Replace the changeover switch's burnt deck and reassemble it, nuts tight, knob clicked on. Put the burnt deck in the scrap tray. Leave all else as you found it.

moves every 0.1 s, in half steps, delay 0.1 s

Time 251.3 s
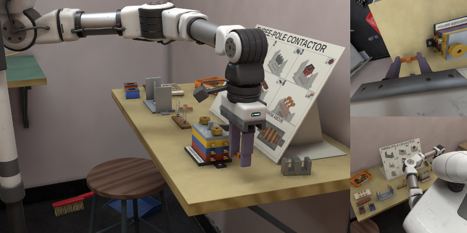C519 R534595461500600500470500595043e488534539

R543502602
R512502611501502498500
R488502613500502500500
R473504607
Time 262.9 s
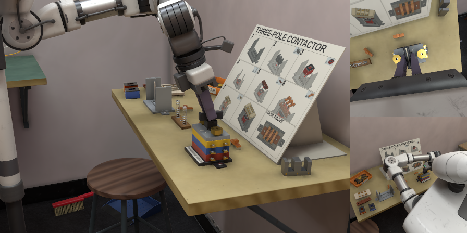C519 R519581489533594510530500405013e482520572

R502498501
R502496501
hold
hold
R500500500500500500500
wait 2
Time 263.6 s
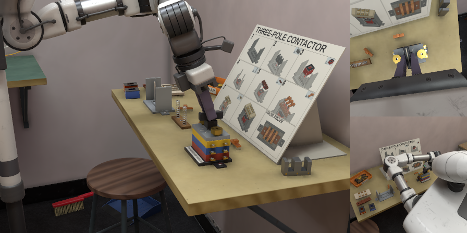C519 R519581489533594510530500405013e482520572

hold
R500500500500500500510
R500500500500500500509
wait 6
R500494500
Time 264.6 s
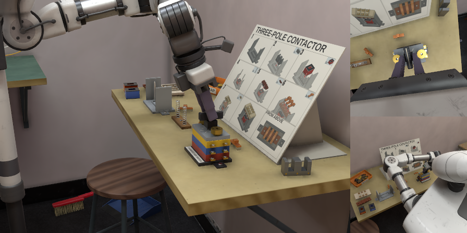C519 R519581489533594510530500405022e482520572

R502480501502500501500
R501462503
R497444501
R492432504
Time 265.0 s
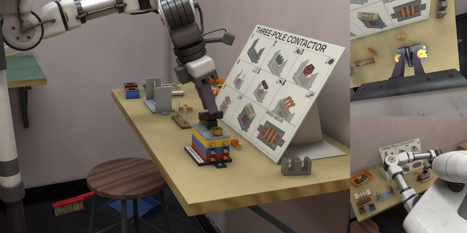C519 R519576490533594511530501405022e481518572

R479426509
R471428515
R466434517
R468444516
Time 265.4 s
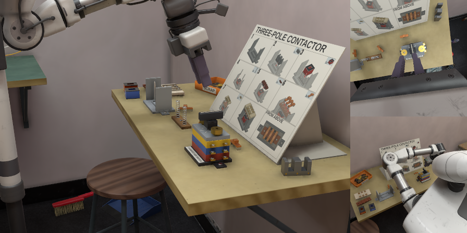C519 R514561492533594511530500405022e479510574

R476460512
R485478505
R495492502
hold
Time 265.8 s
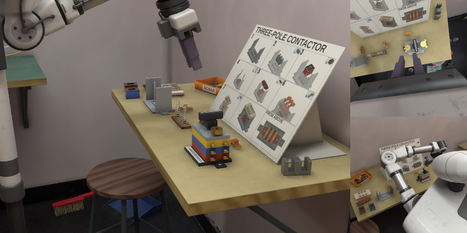C519 R510553494533594511530500405022e476506577

hold
hold
hold
hold
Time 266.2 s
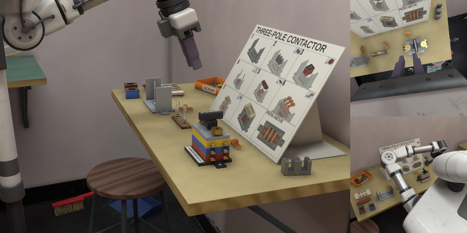C519 R510553494533594511530500405022e476505577

hold
hold
hold
hold
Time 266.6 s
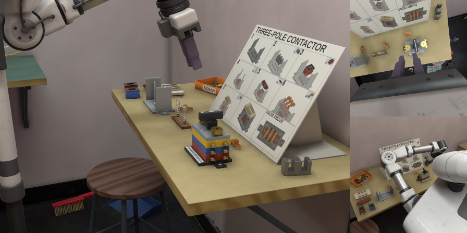C519 R510553494533594511530500405022e476506577

done
